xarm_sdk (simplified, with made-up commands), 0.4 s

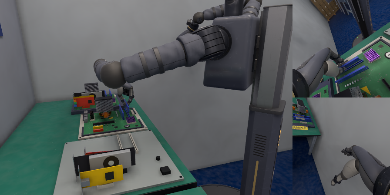R 461 -353 293, 0 0 -100, 100 0 0, 96, tips 15 -12 123, 21 106 124, 4 106 125, -13 107 122, -28 104 102. L 490 193 66, -1 -2 -100, 61 80 -2, 1, tips 15 -38 124, 24 -54 125, 5 -54 125, -10 -43 56, -22 -42 51. Base. Camera -202 921 388, 59 -76 -29, -80 -60 -3
right.set_servo_cartesian([460.6, -353.2, 292.6, -180.0, 0.0, 90.0])
right.set_gripper_position(850)
right.move_thumb(14.9, -12.0, 123.1)
right.move_index(21.1, 105.7, 124.2)
right.move_middle(3.9, 106.3, 125.3)
right.move_ring(-12.6, 106.7, 121.6)
right.move_little(-28.2, 104.4, 102.2)
left.set_servo_cartesian([490.2, 192.9, 65.7, -179.1, 0.3, 142.8])
left.set_gripper_position(7)
left.move_thumb(14.6, -38.0, 124.0)
left.move_index(23.5, -53.6, 125.4)
left.move_middle(5.1, -54.0, 124.8)
left.move_ring(-10.0, -43.3, 55.6)
left.move_little(-22.0, -41.9, 50.9)
base.move(0.0, 0.0, 0.0)

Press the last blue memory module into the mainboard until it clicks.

right.set_servo_cartesian([460.5, -352.9, 292.7, -180.0, 0.0, 90.0])
left.set_servo_cartesian([488.0, 191.8, 56.6, -180.2, -0.4, 142.8])
left.set_gripper_position(0)
left.move_thumb(17.2, -59.7, 115.0)
left.move_index(20.9, -42.4, 120.5)
left.move_middle(5.4, -44.3, 119.9)
left.move_ring(-10.1, -43.5, 55.3)
left.move_little(-21.5, -41.5, 50.9)
